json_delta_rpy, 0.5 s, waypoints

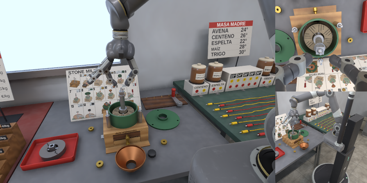R 530 306 287, 1 7 -100, 9 99 7, 31, tips 0 -28 176, 30 123 159, 0 26 178, -30 125 157. Base. Camera -80 323 533, 89 -13 -44, -16 -99 -3

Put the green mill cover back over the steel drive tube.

{"arm": {"position": {"x": 0.0, "y": 0.0, "z": 6.0}, "rotation": {"roll": -0.1, "pitch": 0.1, "yaw": -0.5}, "grip": 0.35, "thumb": {"thumb_x": 0.0, "thumb_y": -19.5, "thumb_z": 5.5}, "index": {"index_x": 0.0, "index_y": -7.0, "index_z": 5.0}, "middle": {"middle_x": 0.0, "middle_y": 18.1, "middle_z": 4.0}, "ring": {"ring_x": 0.0, "ring_y": -10.0, "ring_z": 7.5}}, "base": {"forward": 0.1, "left": 0.0, "turn_left": 0.0}}
